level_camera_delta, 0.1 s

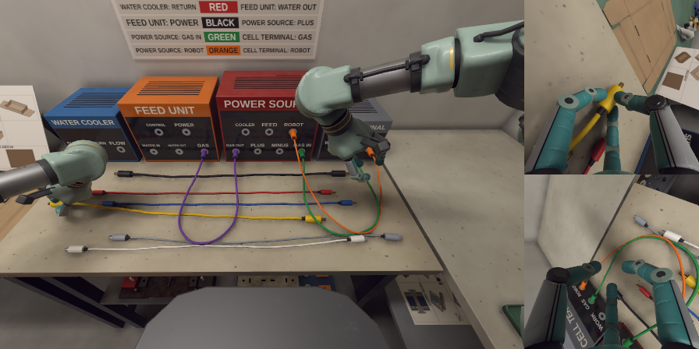R 255 359 389, 65 76 0, -76 65 0, 36, tips 0 -26 147, 22 13 146, -22 13 146. L -567 491 382, -71 70 5, -70 -72 5, 15, tips 0 13 144, 16 -7 146, -15 -7 145. Base. Head 0 45. Camera 529, 0 71 71, 100 0 0

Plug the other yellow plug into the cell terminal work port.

R500500500500500500501t500499500i500500500m500500500 L500500500500500500485t500496498i482505491m518505491 B500500500
